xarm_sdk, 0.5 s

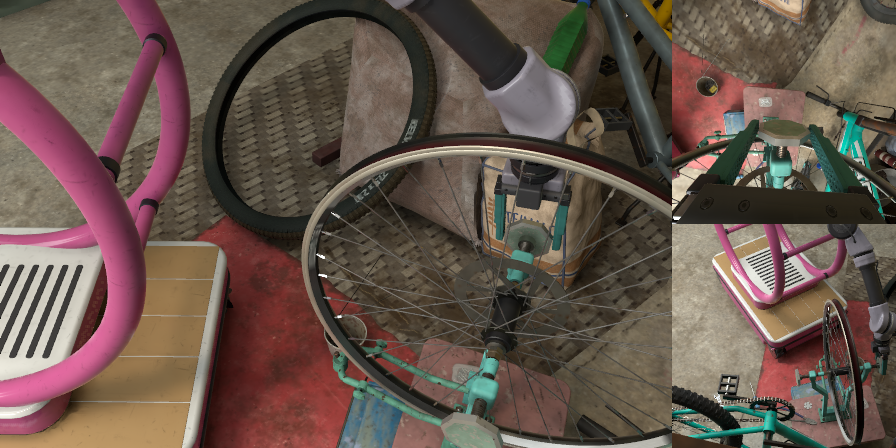R 922 -20 488, 15 1 -99, 92 -37 13, 72. Camera 636 -709 1203, -1 71 -71, 100 1 0
arm.set_servo_cartesian([921.9, -19.6, 488.0, 172.5, -3.7, 68.7])
arm.set_gripper_position(769)

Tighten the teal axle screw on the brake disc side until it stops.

arm.set_servo_cartesian([920.1, -19.9, 488.0, 174.1, -3.9, 68.5])
arm.set_gripper_position(616)
